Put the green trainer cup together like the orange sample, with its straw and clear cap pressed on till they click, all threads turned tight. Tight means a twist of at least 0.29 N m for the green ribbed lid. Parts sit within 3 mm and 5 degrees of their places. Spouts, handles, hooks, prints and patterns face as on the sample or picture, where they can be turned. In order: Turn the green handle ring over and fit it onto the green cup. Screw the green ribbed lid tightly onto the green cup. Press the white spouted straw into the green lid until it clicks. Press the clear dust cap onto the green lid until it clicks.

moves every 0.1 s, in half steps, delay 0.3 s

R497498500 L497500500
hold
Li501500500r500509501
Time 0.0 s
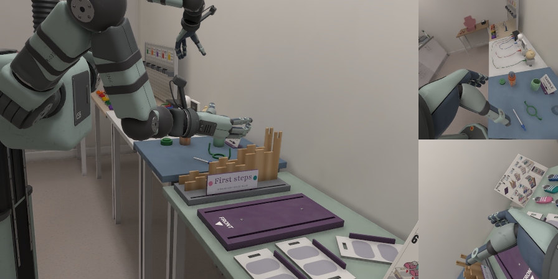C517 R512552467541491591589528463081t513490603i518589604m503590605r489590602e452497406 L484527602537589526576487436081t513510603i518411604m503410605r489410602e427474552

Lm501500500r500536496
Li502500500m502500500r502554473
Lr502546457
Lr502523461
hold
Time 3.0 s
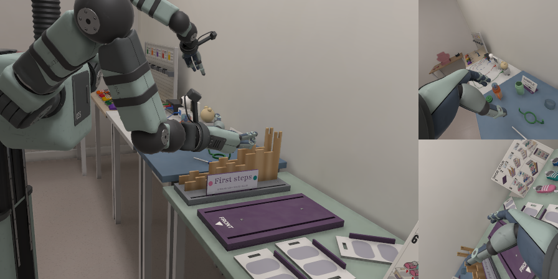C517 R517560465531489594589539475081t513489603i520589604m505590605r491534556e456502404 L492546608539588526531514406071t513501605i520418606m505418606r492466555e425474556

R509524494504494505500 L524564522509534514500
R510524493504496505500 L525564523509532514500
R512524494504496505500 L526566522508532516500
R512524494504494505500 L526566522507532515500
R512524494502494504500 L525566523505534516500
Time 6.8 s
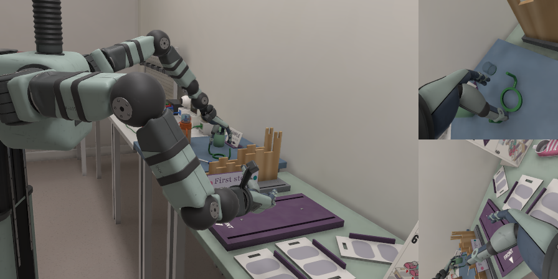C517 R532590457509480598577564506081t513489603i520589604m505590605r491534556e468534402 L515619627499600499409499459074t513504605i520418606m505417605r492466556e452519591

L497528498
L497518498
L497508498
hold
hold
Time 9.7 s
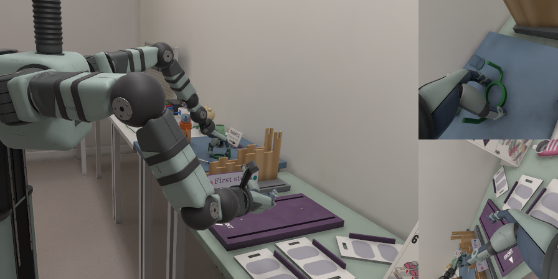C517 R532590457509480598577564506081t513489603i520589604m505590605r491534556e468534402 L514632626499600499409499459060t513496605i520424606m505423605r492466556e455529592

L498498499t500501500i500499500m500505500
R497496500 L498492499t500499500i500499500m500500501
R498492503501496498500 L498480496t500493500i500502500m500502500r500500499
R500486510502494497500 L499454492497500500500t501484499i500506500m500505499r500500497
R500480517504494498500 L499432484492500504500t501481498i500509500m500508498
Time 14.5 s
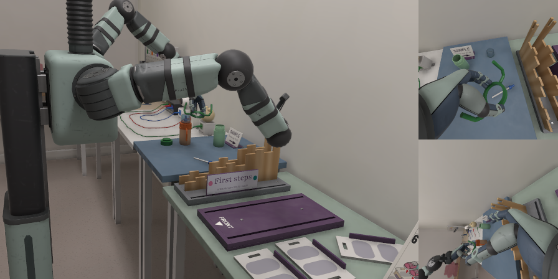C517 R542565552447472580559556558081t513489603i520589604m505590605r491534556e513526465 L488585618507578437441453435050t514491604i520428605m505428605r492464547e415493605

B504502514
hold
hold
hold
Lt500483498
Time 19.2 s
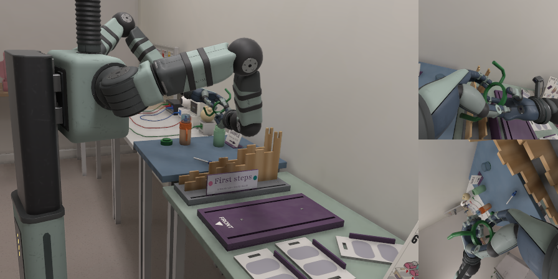C517 R512569574461453579500586552053t513507604i520573606m505572605r492534556e519520482 L509569576548533419419482445050t512492604i520429605m506429605r492464547e416504617

Rt501514499i500494500m500492499r500500497
Rt501518498i499491500m500491499 Lt502486499i499506500m500507499
Rm500491499 Lt501495500i500502500m500502500
Rt500518498i499491500m500490499r500500498 Lt500501500i500499500m500499500
Rr500500498
Rr500500498 Lt500501500i500499500m500499500
Rm500490498r500500498 Li500499500m500499500
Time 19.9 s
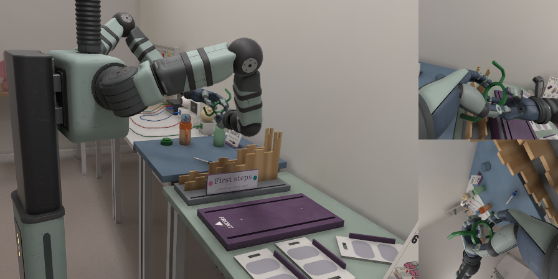C517 R512569574461452579500586552051t513509604i520573606m505572605r492534553e519519482 L509570576548533419419482445052t512493604i520428605m506428605r492464547e416504617

R500500497 Lt500503500i500497500m500497500
R501504491r500500498 L495496504t500507500i500494500m500494500r500501502
R505508484 L490494510t500508500i500493500m500493500r500501504
R512512474499500494500 L485490521500502500500t501505500r500501504
R517516466501498488500r500501498 L480486530t501497500i499502500m499503500r500501507
R517516466502494477500 L476484540502500501500i499503500m499503500r500501505
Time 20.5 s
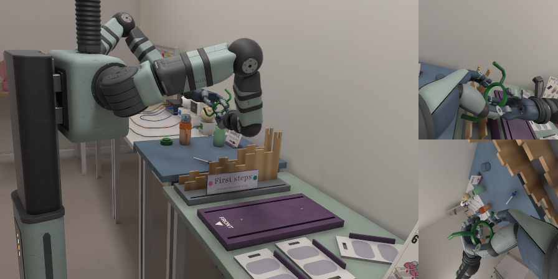C517 R513570573461453579500586552050t513509605i520572606m505571605r492534549e519520481 L509569577548533419419482445062t512498605i520423605m506423605r492465548e414504617

R520514470502492467500 L475484541503496502500t500490501i499505501m500505500r500500502
R523510472503492462500 L479488549509490509500t500499500i500501500m500501500r500500501
R523510472503492462500t501518497r500501499 L486494559513484512500t500497500i500501500m500502500
R526508472503492462500e498494503 L493500567515482516500t500492500i500504500m500504500r500500499
R527508473503492462500 L499506573517482517500t500501500i500501500m500501500r500500501
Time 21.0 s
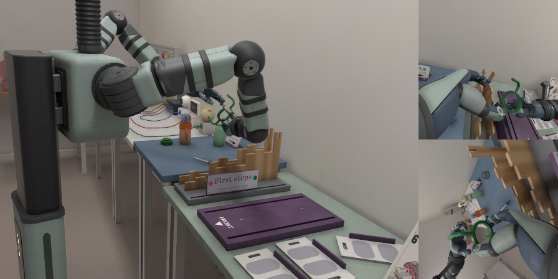C517 R518574565449461576514584553050t513509605i520572606m505571605r492535547e520521478 L504566587548536420420481443058t513495605i520424606m505424605r492466555e405501618

R526506474501492464500 L504510577515482516500
R526506474501492464500 L505514578515482516500m500498500
R528504476501492461500 L507518579515482513500
R526504477501492461500 L511518577515484513500
R526504477503492462500 L512522575514484515500
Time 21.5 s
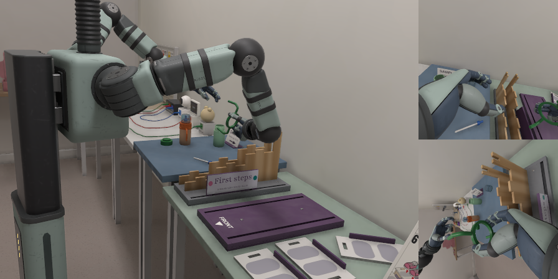C517 R525578558433480571538573556050t513509604i520572606m505571605r492536546e519519478 L503568607554553435433479428056t513494605i520426606m505426605r492466556e404495614

R526504477503492462500 L512524575512484514500
R526504477501492464500 L515526575513484512500
R524502480501492464500 L516528573515484513500
R524500480503492462500 L516530573514484515500
R522500479503492462500 L515532571514484515500
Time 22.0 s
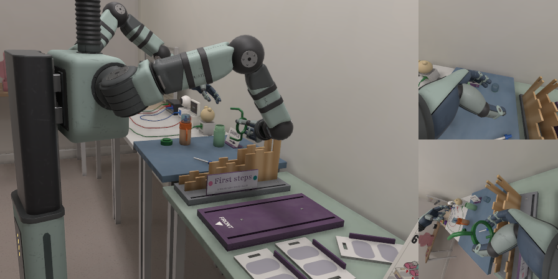C517 R532580552425502566556557561050t513509604i520572606m505571605r492536546e519518477 L506574627554567449446481418058t512496605i520425606m505425605r492466556e410496613

R521500481503492462500 L515534571515482513500
R520500482501492461500 L517536569515482513500
R519500484501492461500 L516540566515482516500
R518498486501492464500 L515544561515482516500
R517498487501492464500 L512546551517480515500
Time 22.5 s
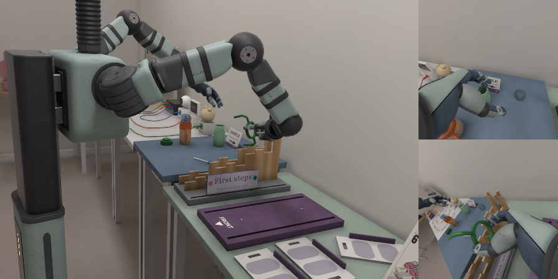C517 R539582546426530561568531567050t513509604i520572606m505571605r492536546e518515478 L511584650550581468463486408058t512496605i520425606m505425605r492466556e426505612

R514498488503490462500 L511546543517480515500
R511498488503492462500 L507540527515484513500
R508498489501492464500 L504534515510488510500
R506498492501492464500 L498524506506494505500
R502498494502492467500 L496516502
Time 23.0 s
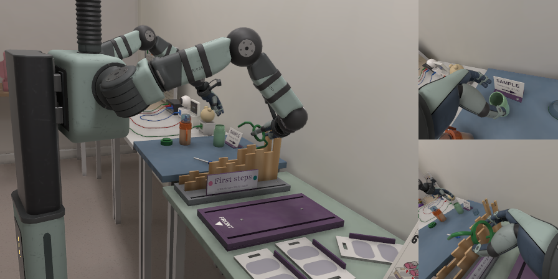C517 R545582543436553556569505573050t513509604i520572606m505571605r492536546e517513479 L515597665541591488481496402058t512496605i520425606m505425605r492466556e440519608

R500498497500494476500 L494510501
R500498497499498484500 L496506499500500500500
R498498499500500493500
L498498499
hold
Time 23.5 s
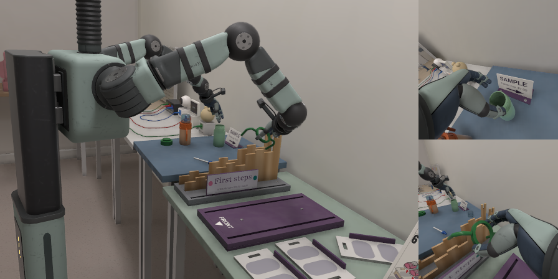C517 R547583541450569553563486576050t513509604i520572606m505571605r492536546e515510480 L515603667538592493485499401058t512496605i520425606m505425605r492466556e442523607

hold
Rt502518498
hold
R496498499
L496496499
hold
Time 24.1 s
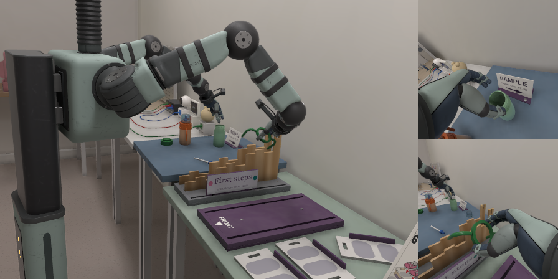C517 R547583541452569554563485576050t513509604i520572606m505571605r492536546e515510480 L515603667537592493485499401058t512496605i520425606m505425605r492466556e442523607

R497498500 L496498499
hold
hold
L498516499
L498532499
L497538498
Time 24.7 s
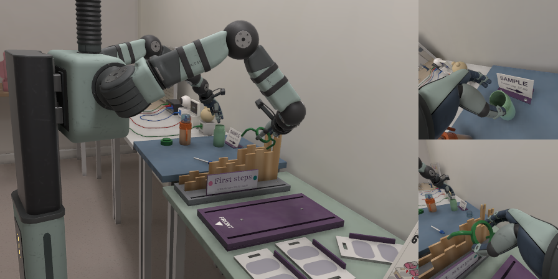C517 R547583541452569554563485576050t514509604i520572606m505571605r492536546e515510481 L515603667538592493485499401058t512496605i520425606m505425605r492466556e442523607

L496532499501498498500m500502500
L497526498t500497500i500503500m500505500
L498518499
Rt500518498 Li500503500m500505500
Lt500497500i500503500m500505500
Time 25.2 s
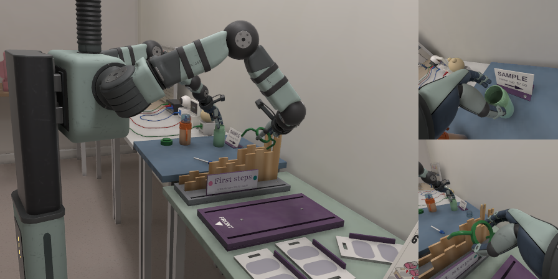C517 R547583541452569554563485576050t514509604i520572606m505571605r492536546e515510481 L515610667538592493485499401058t512496605i520425606m505425605r492466556e444528608

Lt500497500i500504500m500505500
Lt500497500m500505500
Lt500497500i500504500m500505500
Lt500496500i500505500m500505500
Lt500501500m500505500
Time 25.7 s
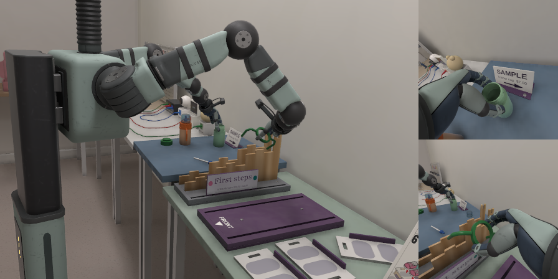C517 R547583541452569554563485576050t513509604i520572606m505571605r492536546e515510481 L515613667538592494486499401048t513492605i520430606m505433605r492466556e444531608

Li500505500m500501500
Li500506500
L496492499t500501500i500506500
L496480499i500506500
L492452497500504500500t500494500i500503499m500504499r500500499
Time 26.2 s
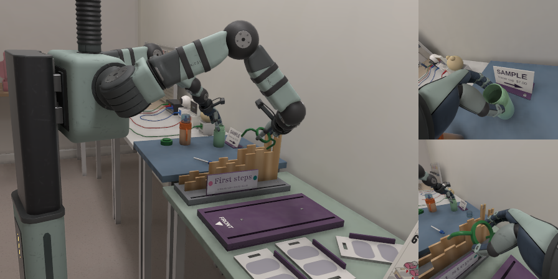C517 R547583541452569554563485576050t513509604i520572606m505571605r492536546e515510481 L515613667538592494486499401043t513492605i520436606m505437606r492466556e444531608

L486428492500510500500t501485498i500504498m500507498r500500497
L471412486500516500500t502479497i499506498m500509497
L458408477500520500500t502482498i499508498
R496498499 L444414469500522500500t501482498i499512498m499510498r500500498
L431426462500522500500r500500498
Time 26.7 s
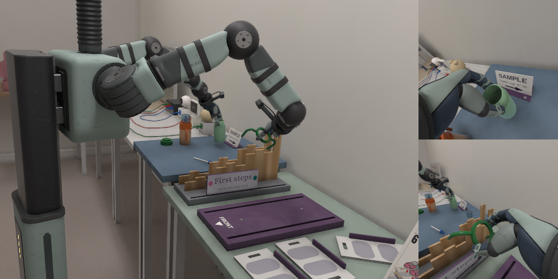C517 R547583541452569554563485576050t513509604i520572606m505571605r492536546e515510481 L514604666538592493482499402040t512492605i520440606m505439605r492466555e441522608

L422442458500522500500i499511498r500500498
Rt499518498m500491499 L417454454497522500500
L412472451497524500500t502480497m500508497r500500498
L409486449500524500500
L406502449500522500500
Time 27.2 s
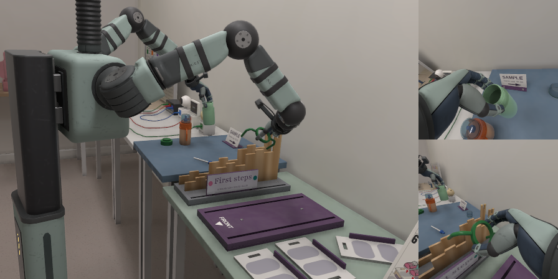C517 R547583541452569554563485576050t513509604i520572606m505571605r492536546e515510481 L496582656535592485461500408038t512491605i520441606m505441605r492466551e419494607

L409518449499522502500t502481497r500500498
L414536452499524502500
L420550457500524500500
Rt502518497 L431564462500522500500
L442578468499522502500r500499499
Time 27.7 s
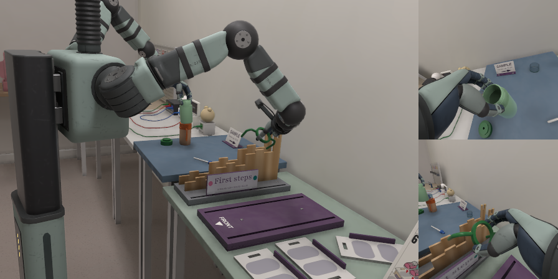C517 R547583541452569554563485576050t511509604i520572606m505572605r492536546e515510481 L472582641531592477442499418038t513491605i520441606m505441605r492466549e398487608

L456586475499522502500
L470584483500518500500
L483560493500510500500
L494532495r499499499
L498512496
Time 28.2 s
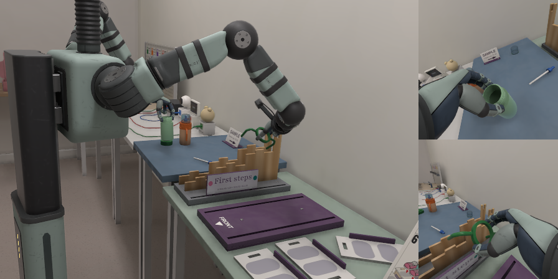C517 R547583541452569554563485576050t512509604i520572606m505572606r492536546e515510481 L458599633526592471428499431038t513491605i520441606m505441605r492465547e391496617

L500504497
hold
L498500499
hold
hold
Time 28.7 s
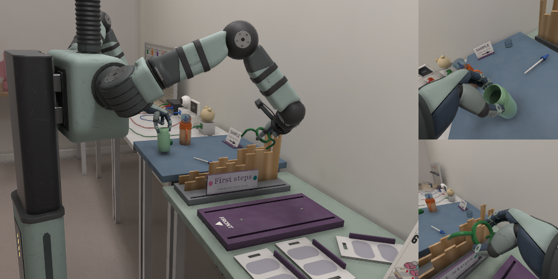C517 R547583541452569554563485576050t512509604i520572606m505572606r492536546e515510481 L456609632525592470425499434038t513491605i520441606m505441605r491464546e392504622

hold
hold
Rt502518498i499492499m500490498 L500496497
hold
L501498498
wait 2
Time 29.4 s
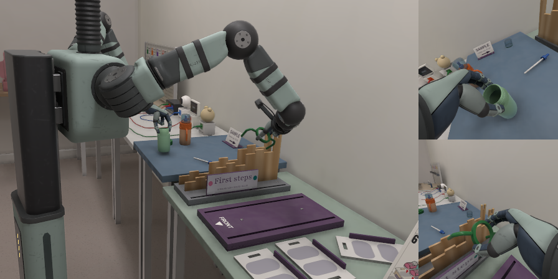C517 R547583541452569554563485576050t513509604i520572606m505572605r492536546e515510481 L456609632525592470425499434038t513491605i520441606m505441605r491464546e392504622

hold
L500498497506500502500
L504500501514502508500
L506502499515502511500
L503506500508500506500
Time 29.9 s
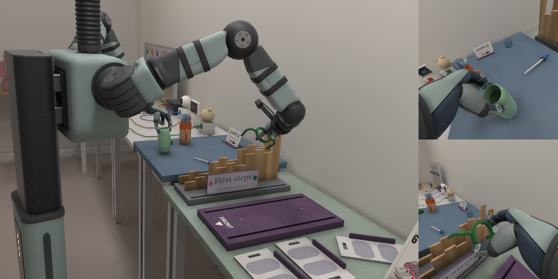C517 R547583541452569554563485576050t513509604i520572605m505571605r492536546e515510481 L456609632525592470425499434038t513491605i520441606m505441605r491464546e392504622

L500508497
L496508499
L496506499
L498504499
L501504498
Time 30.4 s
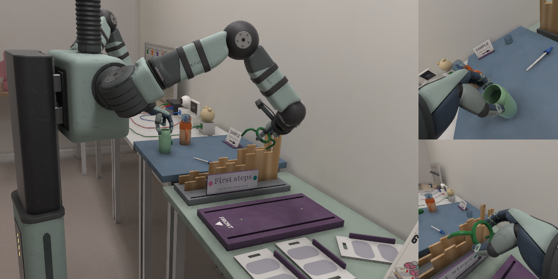C517 R547583541452569554563485576050t513509604i520572605m505571605r492536546e515510481 L457611632520595478425500434038t513491605i520441606m505441605r491464546e397503621

L498504499
L498498499
hold
L498498499
hold
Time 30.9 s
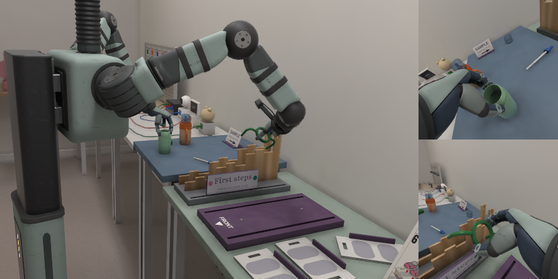C517 R547583541452569554563485576050t513509604i520572605m505571605r492536546e515510481 L457612632520595478425501434038t513491605i520441606m505441605r491464546e398504622

hold
Lt500481497i498510497m501507498
hold
L498500499
Lt500485498i499507498m500505498
Lt500495500i500503500m500502500
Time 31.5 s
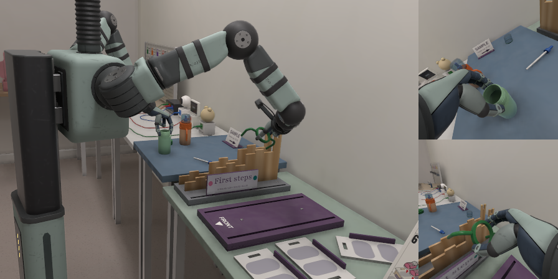C517 R547583541452569554563485576050t513509604i520572605m505571605r492536546e515510481 L457612632520595478425500434038t513491604i520441605m506441605r491464546e398504622

Lt501500500i500499500m499500500
Lt500501500m499499500
Li500499500
Lt500501500i500499500m500499500
Lt500503500i500497500m500497500
R498498499498496496500 L498492499t500506500i500492500m500490500r500501503
R497496500496492492500t500518498 L498482499t500507500i500488500m500487500r500501504
R498494503495486486500 L498466499t500503500m500490500r500500505
R497492508491482481500 L500452497498502499500t500499500r501501505
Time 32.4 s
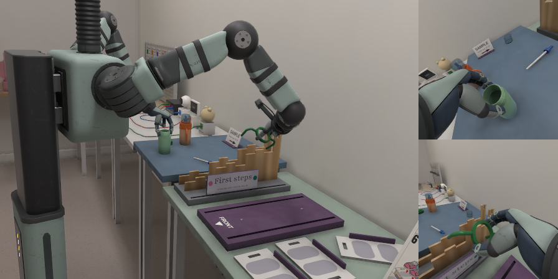C517 R547583541452569553562485577050t513509604i520572605m505571605r492536546e515510481 L457612632520595477425500434044t512495604i520438606m505438605r491464546e398504621

R496490509489478477500 L511444495493508493500t500497500r501501504
R496488512488476476500 L522442494487516488500t500496500r500501504
R497486515488476476500 L539446491483520483500
R495486516489476475500 L557452487481522481500
R495486516489476475500 L567460482481524481500r500500501
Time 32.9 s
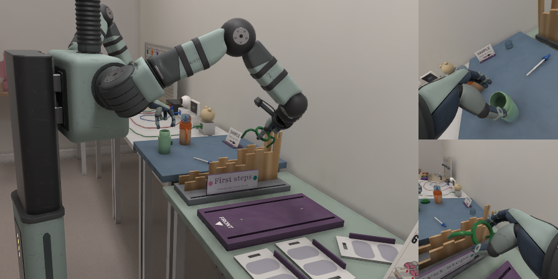C517 R547582543456580540547482587050t513509604i520572605m505571605r492536546e513507486 L459601632523594473422501437058t512498604i520427606m505426605r492466553e392497617

R495488516488476476500 L575462478481524481500
R495488514489476477500 L575468478480522480500
R496488512489476477500 L571472480480522480500
R496490509489476477500 L556478484481520481500
R494492508489478477500 L543484489482518484500
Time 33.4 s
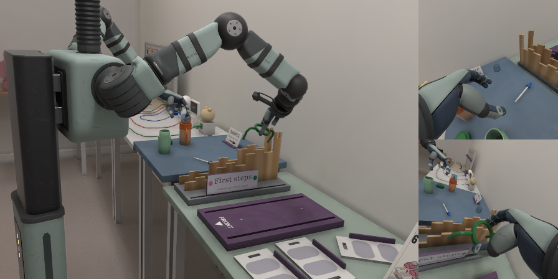C517 R547579547468592524525484596050t513509604i520572605m505571605r492536546e509505493 L474590628529584455412505453056t513495604i520427606m505426605r491466556e394501620

R495494504493484483500 L526490492487514488500
R496496499495490489500 L511494495493510493500
R497498498 L504496495498504496500
L501498496
hold
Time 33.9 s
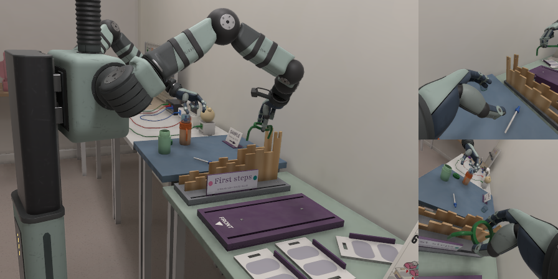C517 R546577549485598510501490600050t513509604i520572605m505571605r492536546e504502500 L489585624531570436406513469056t513495604i520427606m505426605r491466556e400513626

hold
hold
hold
hold
R499500494
hold
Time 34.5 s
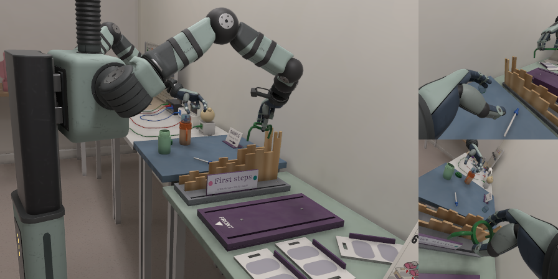C517 R546577549485599509500491600050t513509604i520572605m505571605r492536546e504502500 L489585624531569435406514469056t513495604i520427606m505426605r491466556e400514626

hold
hold
B500500502
B499499509
B498499520
B497498531
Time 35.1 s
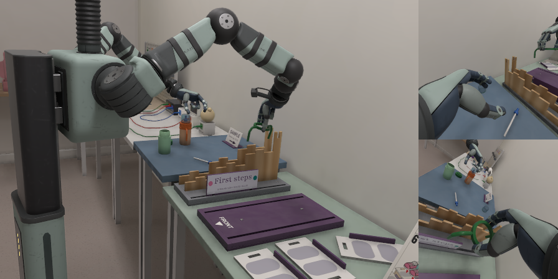C517 R546577549485599509500491600050t513509604i520572605m505571605r492536546e504502500 L489585624531569435406514469056t513495604i520427606m505426605r491466556e400514626

B497498541
B496497549
R498498499 B495497557
B494496564
B494496570
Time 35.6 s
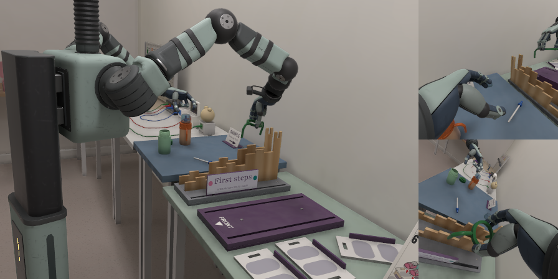C517 R539577565484599507488491599050t513509604i520572605m505571605r492536546e504502511 L473585632539569439410514458056t513495604i520427606m505426605r491466556e384513623

L498498496 B494495575
B493495578
B493495580
B493495580
B493495579
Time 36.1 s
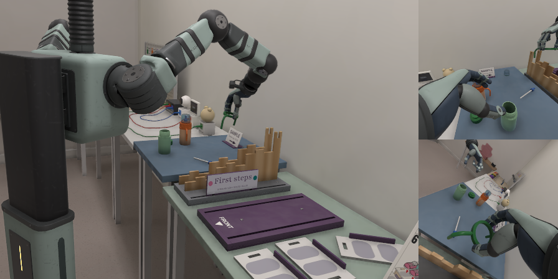C517 R518577594483599503462491592050t513509604i520572605m505571605r492536546e498502533 L435585641554569452425514435056t513495604i520427606m505426605r491466556e353514609

B493495576
B494495572
B495496567
B495497560
B495497552
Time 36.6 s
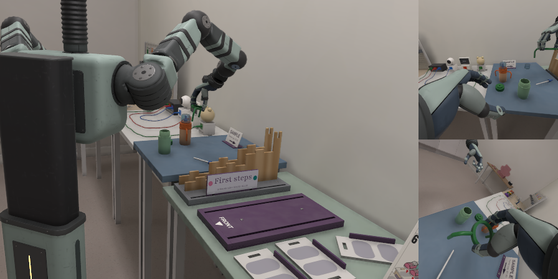C517 R486577619483599498437491577050t513509604i520572605m505571605r492536546e485502554 L394585640565569470447514416056t513495604i520427606m505426605r491466556e324514585

B496497544
B497498535
B498499525
B499499514
hold
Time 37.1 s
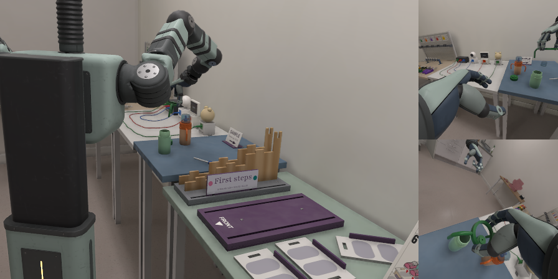C517 R464577628484599495424491565050t513509604i520572605m505571605r492536546e475502564 L369585633570569481462514408056t513495604i520427606m505426605r491466556e311514569

hold
hold
hold
hold
R500508497502496497500
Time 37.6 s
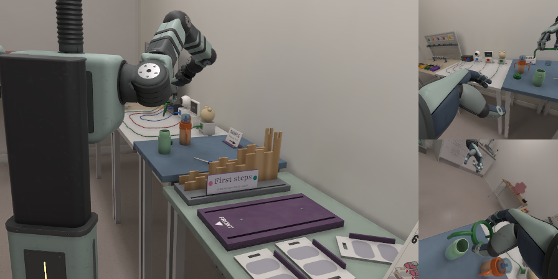C517 R459577630484599494422491562050t513509604i520572605m505571605r492536546e472502567 L365585632570569484465513407056t513495604i520427606m505426605r491466556e308514564

R498522499503492492500
R494552501505488489500
R490580503508486486500
R490594503509484484500
R492592501508484486500
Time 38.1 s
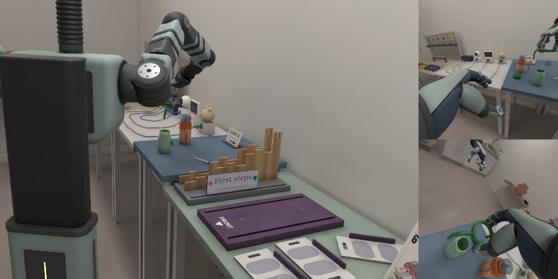C517 R459583631489599496419493558050t513509604i520572605m505571605r492536546e470505569 L365585632570569484465514407056t513495604i520427606m505426605r491466556e308514564

R496564499504490491500
R500532497
R501512496
R501506496
hold
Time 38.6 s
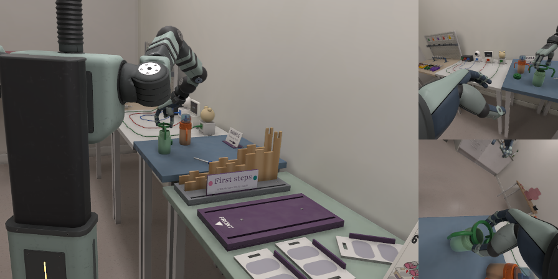C517 R457602632499600500413499549050t513509604i520572605m505571605r492536546e465514574 L365585632570569484465513407056t513495604i520427606m505426605r491466556e308514564

R501500498
hold
hold
hold
R503500500
R503502500503502500500
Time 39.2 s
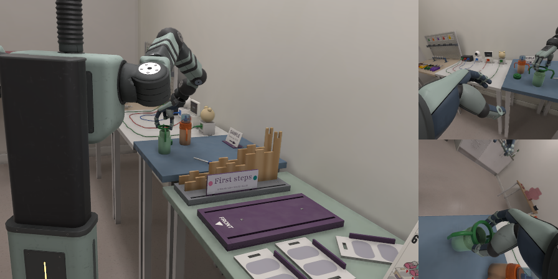C517 R457604632499600500413499549050t513509604i520572605m505571605r492536546e465516575 L365585632570569484465514407056t513495604i520427606m505426605r491466556e308514563

R503506500
R501508498
R502512497
R502512497
R502510497
R500510497
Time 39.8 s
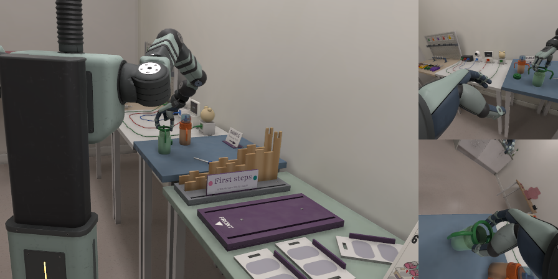C517 R458606632500600501413499550050t513509604i520572605m505571605r492536546e465517575 L365585632570569484465514407056t513495604i520427606m505426605r491466556e308514563

R500510497
R500512497
R501510498
R502510497
R502508497
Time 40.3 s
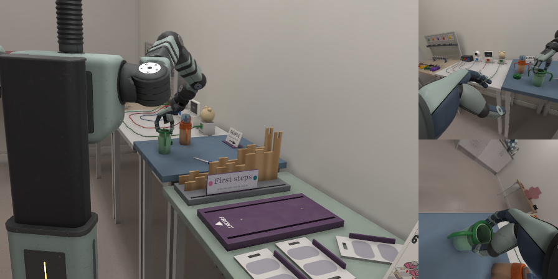C517 R457608632500600501413499550050t513508604i520572605m505571605r492536546e465519576 L365585632570569484465514407056t513495604i520427606m505426605r491466556e308514564

R502506497
R500504497
R500504497
R500504497
R502506497
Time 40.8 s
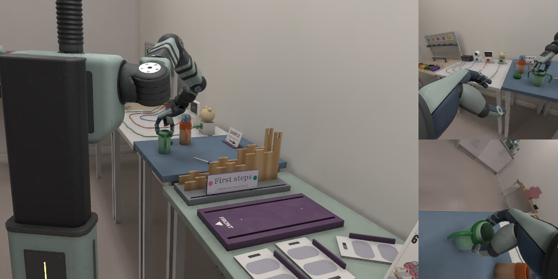C517 R458611632500600501413499550050t513508604i520572605m505571605r492536546e466521576 L365585632570569484465514407056t513495604i520427606m505426605r491466556e308514563

R502506497
R502506497
R502498497
hold
hold
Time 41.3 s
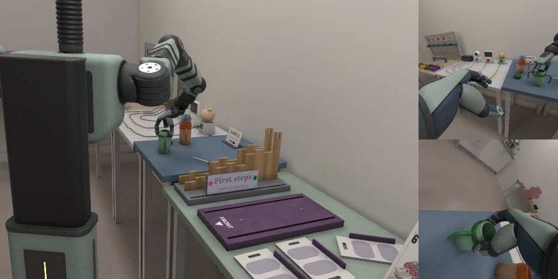C517 R458612632500600501413499550050t513508604i520572605m505571605r492536546e466521577 L365585632570569484465514407056t513495604i520427606m505426605r491466556e308514563

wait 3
Rt501510499i500496500m500495499
Rt500501500i500499500m500499500
Rt500499500i500501500m500501500
hold
Rt500499500i500501500m500501500
Ri500501500m500501500
